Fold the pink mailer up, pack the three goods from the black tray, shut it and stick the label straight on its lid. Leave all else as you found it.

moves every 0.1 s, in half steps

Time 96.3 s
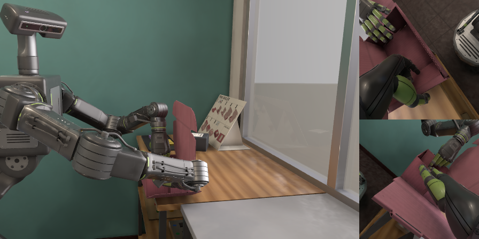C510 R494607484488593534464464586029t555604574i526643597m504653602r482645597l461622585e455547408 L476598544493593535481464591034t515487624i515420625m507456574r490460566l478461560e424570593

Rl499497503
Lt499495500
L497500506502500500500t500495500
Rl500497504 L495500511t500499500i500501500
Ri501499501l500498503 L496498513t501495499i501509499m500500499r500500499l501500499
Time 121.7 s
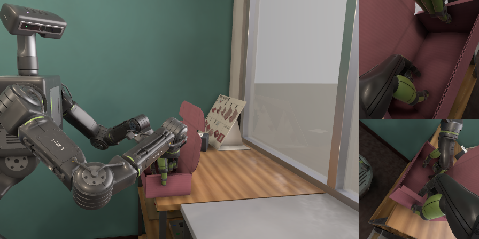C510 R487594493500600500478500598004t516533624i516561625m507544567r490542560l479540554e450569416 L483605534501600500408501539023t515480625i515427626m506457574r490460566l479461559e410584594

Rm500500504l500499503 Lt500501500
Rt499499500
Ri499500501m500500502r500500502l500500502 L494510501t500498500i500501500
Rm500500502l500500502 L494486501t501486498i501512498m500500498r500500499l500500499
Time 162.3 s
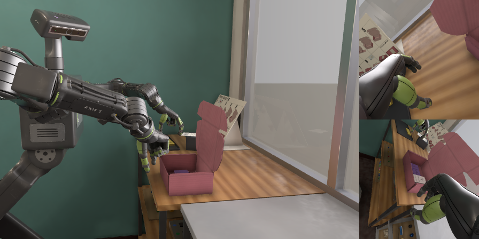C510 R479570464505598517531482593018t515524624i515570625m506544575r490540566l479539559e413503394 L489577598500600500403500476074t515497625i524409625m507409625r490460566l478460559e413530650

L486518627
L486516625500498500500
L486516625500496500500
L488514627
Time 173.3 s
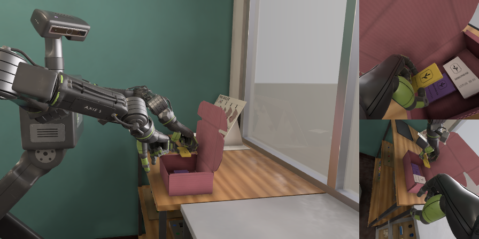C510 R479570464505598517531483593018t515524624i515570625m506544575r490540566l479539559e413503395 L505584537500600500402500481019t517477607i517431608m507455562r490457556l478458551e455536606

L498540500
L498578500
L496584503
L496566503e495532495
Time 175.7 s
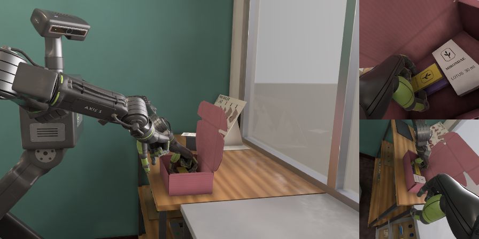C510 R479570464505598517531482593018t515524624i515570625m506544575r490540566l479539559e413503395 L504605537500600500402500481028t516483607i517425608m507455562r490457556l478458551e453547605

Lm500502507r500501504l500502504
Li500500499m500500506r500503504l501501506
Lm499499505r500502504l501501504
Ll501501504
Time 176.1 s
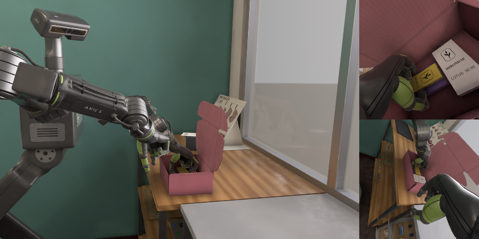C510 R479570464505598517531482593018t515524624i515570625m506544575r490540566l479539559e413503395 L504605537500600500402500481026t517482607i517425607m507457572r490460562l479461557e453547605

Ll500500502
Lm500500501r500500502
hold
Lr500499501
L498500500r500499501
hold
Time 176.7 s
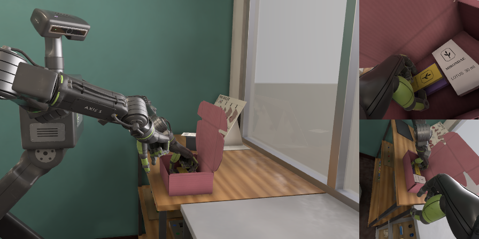C510 R479570464505598517531482593018t515524624i515570625m506544575r490540566l479539559e413503395 L504606537500600500402500481026t517482607i517425607m506457574r490460566l479461559e453547605

hold
hold
L498448500
L498398502
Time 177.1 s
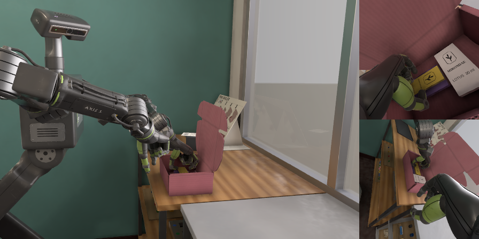C510 R480570464505598517531482593018t515524624i515570625m506544575r490540566l479539559e413503395 L505598537500600500402500481026t517482607i517425607m506457574r490460566l479461559e453545606

L497378506e508432513
L494386517496498497500
L487412552481490490500
L480444591468482486500
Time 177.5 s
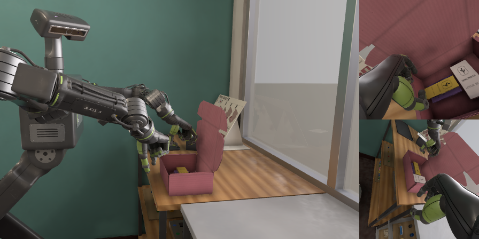C510 R480571464505598517531482593018t515524624i515570625m506544575r490540566l479539559e413503395 L503577545505599490403503475026t517482607i517425607m506457574r490460566l479461559e452534614

L475466616461478483500
L474476622459476479500e389518621
L473480620459476479500
L473482617459476479500
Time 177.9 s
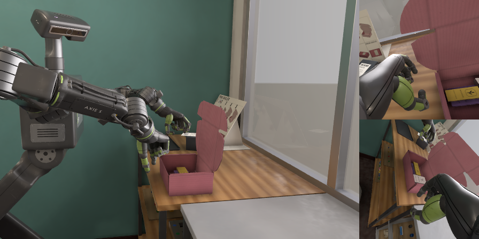C510 R479570464505598517531482593018t515524624i515570625m506544575r490540566l479539559e413503395 L499572570524590463410506457026t517482607i517425607m506457574r490460566l479461559e429538640

L471484617459476479500
L471484619459476479500
L473482618459476479500
L476484608461478481500
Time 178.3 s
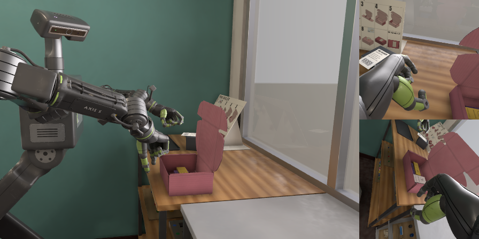C510 R479570464505598517531482593018t515524624i515570625m506544575r490540566l479539559e413504394 L495568592542573446419503441026t517482607i517425607m506457574r490460566l479461559e397539654

L485490569476486489500
L495496523
hold
L502500498500500500500
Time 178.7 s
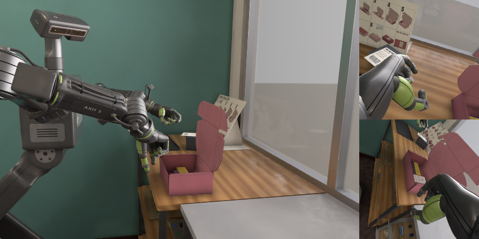C510 R479570464505598517531482593018t515524624i515570625m506544575r490540566l479539559e413504394 L494567600549565441423500436026t517482607i517425607m506457574r490460566l479461559e388537656

hold
Li500500501
Lt500502504i499497506
Lt502509512i498487514
Lt501520517i498477516
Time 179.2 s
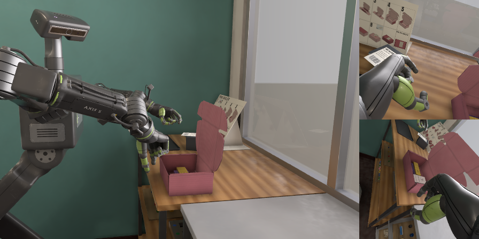C510 R479570464505598517531482593018t515524624i515570625m506544575r490540566l479539559e413503395 L494567600549564441423500436031t517484611i515420615m506457574r490460566l479461559e388537656

Lt498526512i500475509
Lt499520505
Lt498511500i501493499
Lt499505499
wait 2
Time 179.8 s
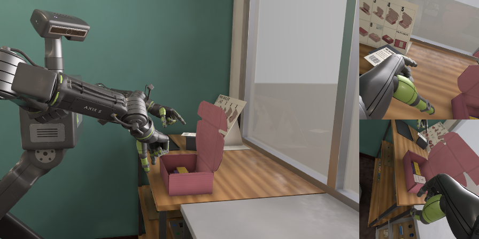C510 R479570464505598517531482593018t515524624i515570625m506544575r490540566l479539559e413503395 L494567600549564441423500436072t515512623i515394623m506457574r490460566l479461559e388537656

B498495500
B494483499
B489469498
B486460497
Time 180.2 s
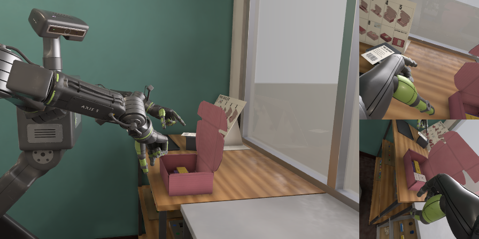C510 R478570458505599516531483594018t515524624i515570625m506544575r490540566l479539559e411504387 L493567595548564440423499436072t515512623i515394624m506457574r490460566l479461559e387537648

B486460498
B489469498
B494484499
hold
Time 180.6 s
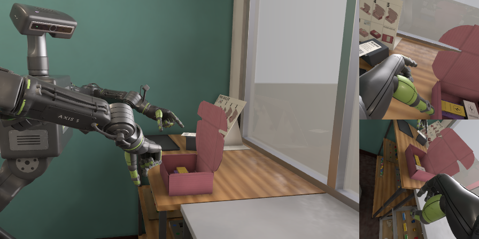C510 R475571440506598518532481593018t515524624i515570625m506544575r490540566l479539559e409503373 L491566576548565441422501437072t515512623i515394624m506457574r490460566l479461559e386537634

hold
hold
hold
hold
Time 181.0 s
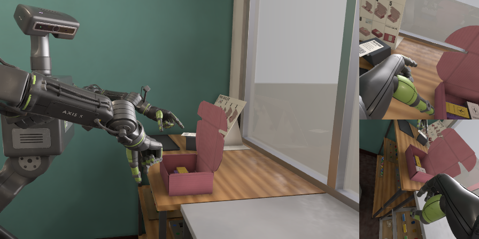C510 R476570444505599516532483593018t515524624i515570625m506544575r490540566l479539559e409503374 L492567580548564440422500437072t515512623i515394624m506457574r490460566l479461559e386537635

hold
hold
hold
hold
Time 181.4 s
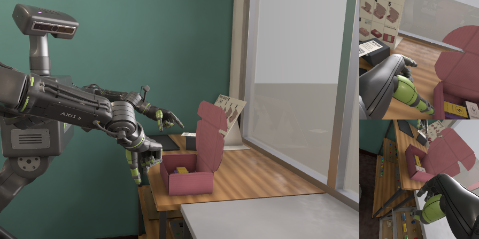C510 R476570442506598517532482593018t515524624i515570625m506544575r490540566l479539559e409503373 L492567578548564441422500437072t515512623i515394624m506457574r490460566l479461559e386537635

hold
hold
R535494518516520512500t500498500i500501500 L512496502497500496500t500490502i500517502
R569490535531538524500 L525494507493502495500t500488502i500518502
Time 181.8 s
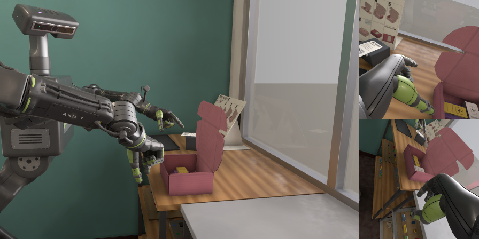C510 R479570444503598521538479590018t515524624i515570625m506544575r490540566l479539559e411506373 L492566579549563440422501437068t515511623i515398625m506457574r490460566l479461559e386537635

R578492540536542526500 L532496510491502495500t500485501i500515501
R574492539533540524500 L529496508493500495500t500489500i500511500
R567490536531540522500e530642500 L525496507493500493500t500491500i500511500
R560490530529538520500e526642511 L521494507493500493500t500489500i500511500
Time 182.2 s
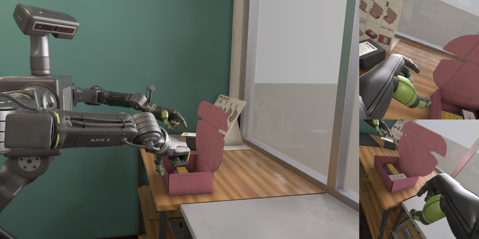C510 R493568452496590543564470571020t515522624i515571625m506544575r490540566l479539559e420530372 L499566580550559437422500438044t515495625i515416626m506457574r490460566l479461559e389539634

R557490531527534519500 L519494508495500495500t500490500i500511500
R563490536529536520500 L523494507493502495500t500491500i500505500
R572490543533542524500 L527494509491502495500t500491500i500504500
R576490544538546527500 L530496510491500493500t500499499i500505499
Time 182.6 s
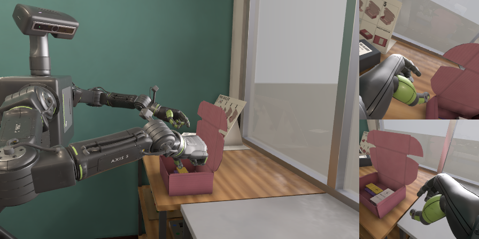C510 R509566461497576566587470538020t515522624i515571625m506544575r490540566l479539559e428549377 L505564581552552432421499439026t515483625i515427626m506457574r490460566l479461559e392540633

R574490545538546527500 L530494510493500493500t501488497i502517496m500500498r500500498l500500499
R574490545538546525500 L529494508493502493500t500498499i500503499m500500501r499500500l501500500
R572490545538548525500 L529492508493502493500t501486498i501510498m500500499r500500499l500500499
R572490545538548527500 L527494509491500493500t499502501i498491502m500500501r500500501l500500501
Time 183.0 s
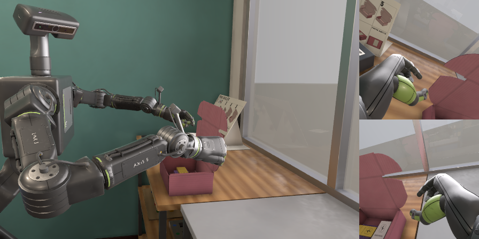C510 R527563471510554583599484498020t515522624i515571625m506544575r490540566l479539559e439559387 L512563583554546429420500440014t516476623i516436624m506457574r490460565l479461559e396542632

R572488543536546528500 L527494509491500493500
R548492528525532519500 L519496506495500495500
R517496510 Lm500500501
Li500499500
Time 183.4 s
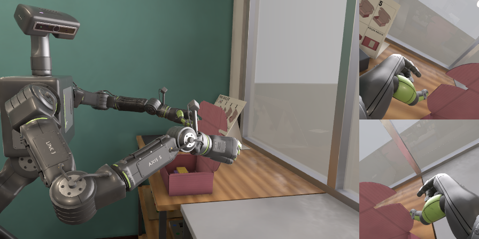C510 R539561478523541588597500475020t515522624i515571625m506544575r490540566l479539559e446568398 L517563584555541427420500440020t515478624i515429625m506457574r490460566l478461560e399544631

L496496497500500500500
hold
hold
hold
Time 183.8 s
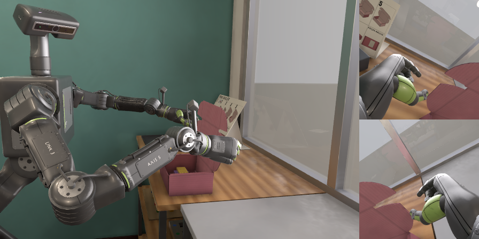C510 R538561478523541588597500475020t515522624i515571625m506544575r490540566l479539559e446568397 L516562584555541427420500440020t515478624i515429625m506457574r490460566l478461560e399544631

hold
hold
R496498499 L497496496
hold
hold
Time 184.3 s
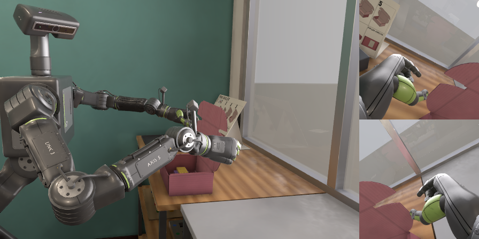C510 R538561478523541588597500475020t515522624i515571625m506544575r490540566l479539559e445568397 L516562583555541427420500440020t515478624i515429625m506457574r490460566l478461560e399544631

hold
R493498527 L504498471
R489498554 L513498444
R486496564 L515500433e538524483
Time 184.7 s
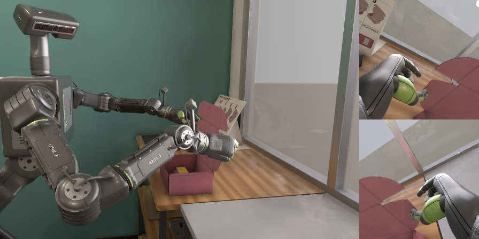C510 R537562485523541588597500475020t515522624i515571625m506544575r490540566l479539559e447570401 L518563576555541427420500440020t515478624i515429625m506457574r490460566l478461560e402547630

R488496560 L514500440
R491496536 L507496463
R493498511
L498496498
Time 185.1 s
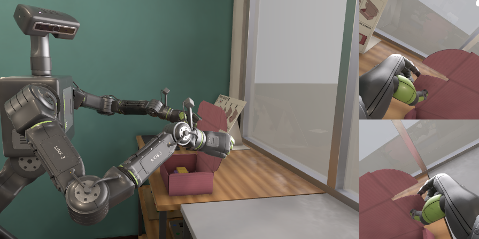C510 R536561492523541588597500475020t515522624i515571625m506544575r490540566l479539559e450574407 L520563569555541427420500440020t515478624i515429625m506457574r490460566l478461560e407550627

L498496498
Rt500506500i499496500 Lt500496500i500505500
hold
Ri500495500 Lt500496500i500505500
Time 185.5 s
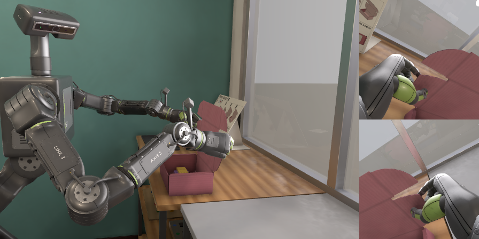C510 R536562492523541588597500475014t515527624i515568625m506544574r490540566l479539559e450574407 L520562569555541427420500440015t515475624i515432625m506457574r490460566l478461560e407550627

Rt500505500i500495500 L498498500t500496500i500505500
Rt500504500i500495500 Li500505500
Rt500504500i500495500 Lt500497500i500505500
Rt500504500i501495500 Lt500497500i500505500
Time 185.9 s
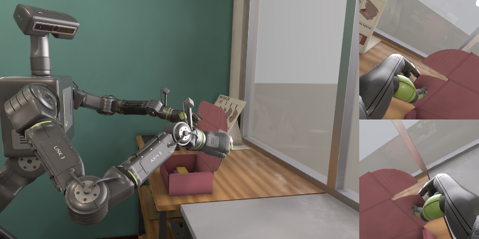C510 R536561492523541588597500475007t515531624i515562626m506544574r490540566l479539559e450574407 L520562569555541427420500440009t515471624i515438626m506457574r490460566l478461560e407550627

Rt500504500i501495500 Lt500496500i500505500
Rt500504500i501495500 Li501505500
Rt500504500i500495500 Lt500496500i501506500
Rt500505500i500495500 L498498498t500496500i501505500
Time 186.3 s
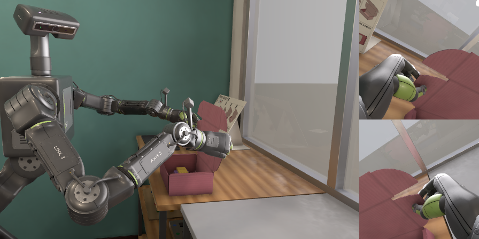C510 R536561492523541588597500475000t515535624i516557626m506544574r490540566l479539559e450574407 L520563569555541427420500440003t515468624i516443626m506457574r490460566l478461560e407550627

Rt500505500i500495500 Lt500496500i501506500
Rt500505500i501495500 Lt500496500
Rt500504498i501495498 Lt500496500i500501499
Rt501509497i502490496m500500497r500500498l500501498 Lt500496499i500506498m500500499
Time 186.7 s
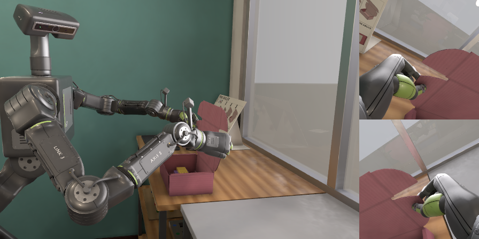C510 R535561491523541588597500475000t515536625i516554626m506544574r490540566l479539559e449573407 L520563569555541427420500440000t515464625i517447626m506457574r490460566l478461560e407550627

Rt501515494i502486494r500500497l501500497 Lt501492497i501510496m500500497r500500497l501500498
R500498500t501517494i502491495m500500497l501501497 Lt501489496i502514495
Rt500516494i501494496m500500497r500500497l501501497 Li502512495m500500497r500500497l501500497
Rm500500497r500500497 Lt501488496m500500497r500500497l501500497
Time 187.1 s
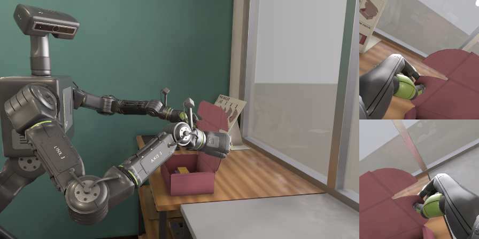C510 R536562492523541588597500475000t515538624i517552625m506544571r490540562l479540556e450573407 L520563569555541427420500440000t515464624i517450625m506457571r490460563l479461557e407550627

Rt501513495i501490496m500500497l500500498 Li502511496m500500497r500500497
Rt502511496i502489496m500500497r500500497l500500498 Lm500500497r500500497l500500498
Lm500500497r500500497l500500498
Rm500500497r500501497l500501498
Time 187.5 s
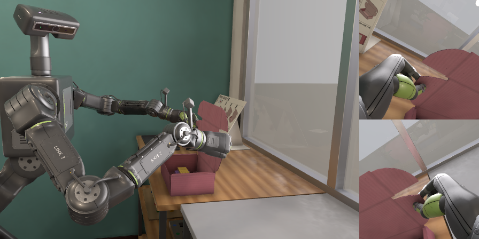C510 R536562492523541588597500475000t515540624i517553625m506544567r490541558l479540553e450574407 L520563569555541427420500440000t515464624i517450625m506457567r490460559l479460554e407550627

Lm500500497r500499497l500499498
Rm500500497l500501498
R496498499500504500500r499501499 L498498500500496500500m500500497l500499498
R488496500500516500500 L489498495500484500500
R478496501500530500500m500501498r500501499 L481498490500470500500i502510496m500499498r499499499l500499499
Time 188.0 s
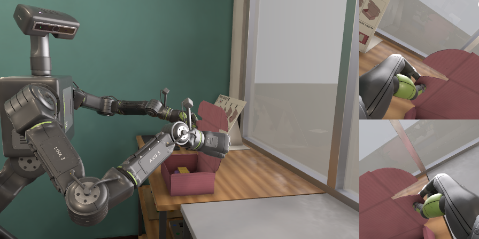C510 R535562492527541587595500470000t515540624i517553625m506544564r490542557l478541551e449575408 L519563569558541430423499436000t515464624i517450625m506457564r490459557l479459552e407551627

R474494501500538498500 L478496487500464500500
R474494503500538498500e490538548 L480496484502462500500
R474494505502538500500e495532553 L480496483502462498500m500499500r500498499
R475494507502538500500e498532561 L481496480500462498500
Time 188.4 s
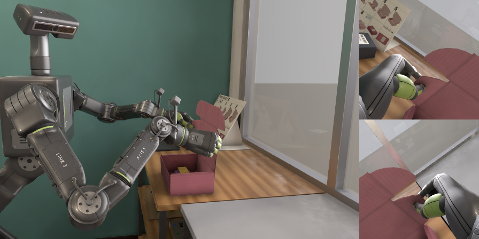C510 R531561491551541576583500444000t515540623i517553625m506545562r490542556l478541551e447584418 L515562567576541449444500417000t515464624i518449625m506455563r490458556l478459551e410559622

R474494514500538498500e503530568 L481496476500462500500
R472494518500538498500 L482496470500462500500
R469494522500538500500 L483496464500462498500e563530439
R466494531500536500500 L484496458500464500500t503488496e568524431
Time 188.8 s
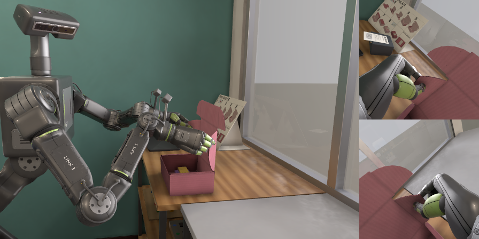C510 R526561493570541558564500423000t515541623i517554625m506545562r490542556l478541551e447590433 L512562564587540472470499405000t515462624i518449625m506455563r490457556l478458551e421567611

R467494541500530500500t503509497r499501499 L487496449502470500500
R468496547500522500500 L490498443502476500500e554528420
R463504537498512500500 L481504448500486502500e530534434
R454512522499504504500 L468514458501496506500e504542451
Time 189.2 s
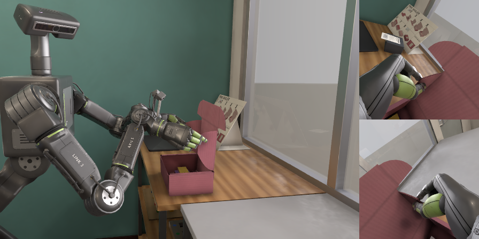C510 R520561500580541544549500413000t516540624i516554625m506545562r490543556l478541551e447591448 L509562555591541489488500401000t517462624i518448626m506455563r490457556l478458551e431572596

R448522507497500506500 L456524470501500508500e481550464
R445530499495498509500 L449532478501502510500e467554466
R449538497493498511500 L451542480502502512500e459556467
R457546498494498513500 L457548483502504514500e455556466
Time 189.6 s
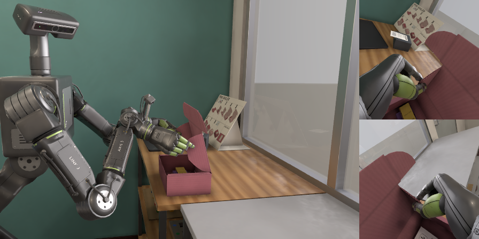C510 R509567500578547542547500412000t516539624i517554625m506545562r490543556l478541551e442595447 L498568551588546490489499401000t518462624i518448626m506455563r490457556l478458551e424584589

R466550500492502513500 L466552486502508516500t499489496i501513495e448552473
R470552500492508513500 L472552490502514516500e441546483
R476550499494514513500 L479550497504520514500e441528510
R484544498495518511500 L484546502503522510500e450510533
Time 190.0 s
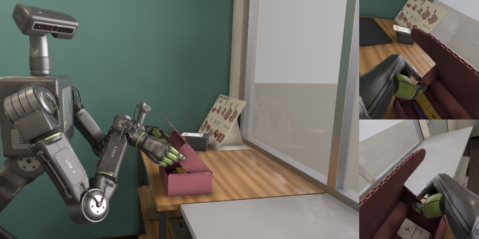C510 R502578498576555534541500409000t517539624i517553625m506545562r490543556l478541551e437598448 L491579550582555485481500402000t517463624i517448626m506455563r490457556l478458551e412593587

R492528501497512506500 L492530501501516506500e469502526
hold
hold
hold
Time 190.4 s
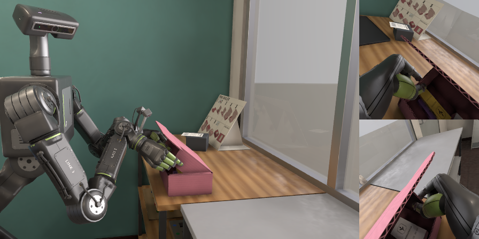C510 R501581498577557529535500406000t516539624i517553625m506545562r490543556l478541551e436599450 L490582551580557480476500403000t517463624i517448626m506455563r490457556l478458551e409593590

Lt500491497i501510496
Lt500497499i500503499
Lt500501500i500499500
Lt500503500i500497500
Lt500505500i500495500
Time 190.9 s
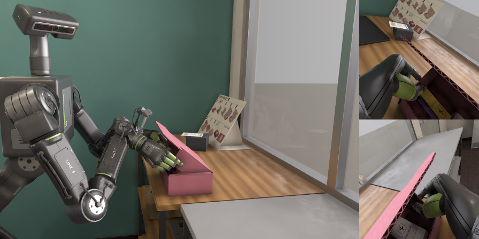C510 R501581498577557529535500406000t516539624i517553625m506545562r490543556l478541551e436599450 L490582551580557480475500403000t517464624i517446626m506455563r490457556l478458551e409593590

Lt499508500i499490499m500502503r500502504l500501501
Lt499503501i499489499m500501503r500501504l501502505
Lt499501500i499492499m500501507r500502507l500501504
Li499499500m500500504r500500504l500501503
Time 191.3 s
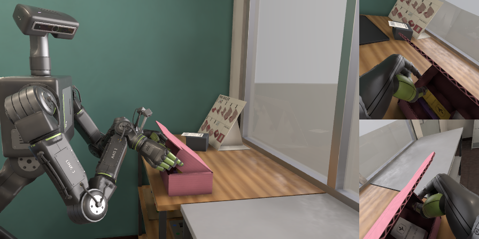C510 R501581498577557529536500407000t517539624i517553625m506545562r490543556l478541551e436598450 L490583550579557479475500403009t516470624i516435625m506456568r490459561l478460555e409593590

Lr500500503l500500502
Rt500511496i502488495 Lm500501504r500500502
Lr500500502l501500502
Lr500500502
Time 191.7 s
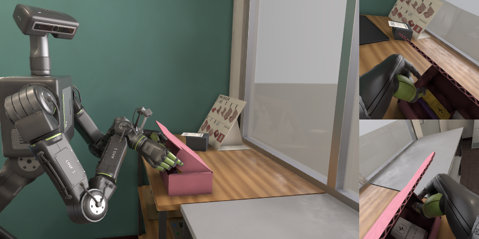C510 R501581498576557529536500407000t516539624i517553625m506545562r490543556l478541551e436598450 L490583550579557479475500403007t516469624i515437625m506458572r490459564l479460557e409593590

L496496499m500499502r500500502l500500502
L482488498r500501501
L465480496r500501501
L459476495m500500501e489510489
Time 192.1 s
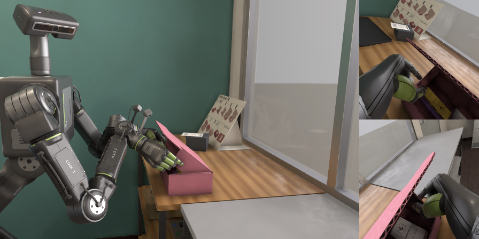C510 R501581498576557529536500407000t516539624i517553625m506545562r490543556l478541551e436598450 L487580550579557479475500403007t515469624i515437625m506457573r490460566l478460559e408593590

L462478499m500500501l501501501e482514484
L472486532500502502500e466502519
L485496569501506504500e448484563
L495504598503512506500e430460596
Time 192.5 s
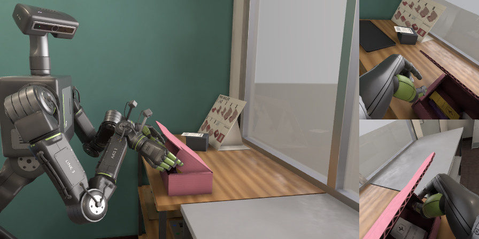C510 R501581498576557529536500407000t516539624i517553625m506545562r490543556l478541551e436598450 L481578560577559477471500404007t515469624i515437625m507457574r490460566l479461560e401593595

L501508613503518510500e416436614
L495502618504524514500e407408621
L486494607506526513500e406386611
L488490562503518508500
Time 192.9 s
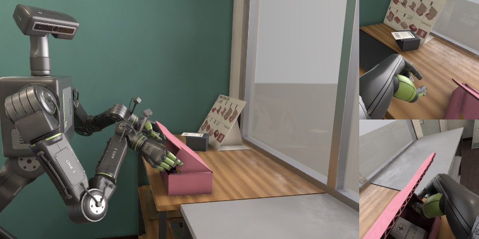C510 R501581498576558529536500407000t516539624i517553625m506545562r490543556l478541551e436599450 L479579583567566467455500411007t515469624i515437625m506457574r490460566l479461560e382574620

L496494519501506504500
hold
hold
hold
hold
